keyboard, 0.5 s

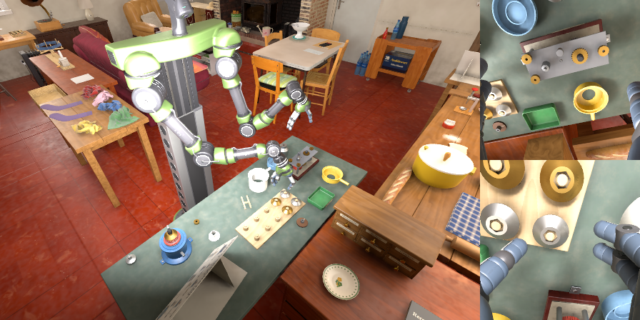R 198 1000 925, -2 100 -1, -88 -1 48, 63, tips 0 -40 146, 12 39 146, -12 39 146. L 326 809 1228, 0 100 0, 91 0 41, 126, tips 0 75 145, 12 -74 147, -12 -74 147. Base. Camera 1875, -2 66 75, 100 3 0

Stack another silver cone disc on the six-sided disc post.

R> d10 f23 w6 q5
